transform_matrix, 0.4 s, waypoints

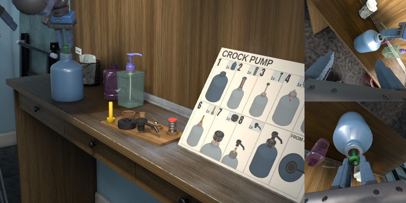R 640 -137 207, 33 -1 -95, 4 100 0, 23. L 515 47 264, 51 -40 -76, -13 -91 39, 94. Base. Camera -1034 -781 483, 95 18 -27, 19 -98 1
right matrix: -0.945 0.035 0.325 0.640 0.034 0.999 -0.010 -0.137 -0.326 0.001 -0.946 0.207; gripper: 0.023
left matrix: 0.851 -0.129 0.508 0.515 0.099 -0.913 -0.397 0.047 0.515 0.388 -0.764 0.264; gripper: 0.094
base: 0.000 0.000 0.000

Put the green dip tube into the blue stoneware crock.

right matrix: -0.942 0.036 0.333 0.639 0.035 0.999 -0.009 -0.137 -0.333 0.003 -0.943 0.190; gripper: 0.038
left matrix: 0.851 -0.129 0.509 0.515 0.099 -0.912 -0.397 0.047 0.515 0.388 -0.764 0.264
